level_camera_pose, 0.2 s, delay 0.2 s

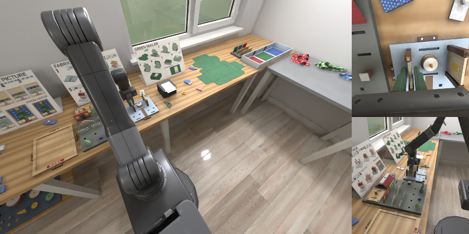R -309 640 599, 0 100 0, 84 0 55, 15. Base. Camera 706, 0 80 60, 100 0 0
R423660400500600500584500555015 B500500500

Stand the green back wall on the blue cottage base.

R419650399500600500576500565015
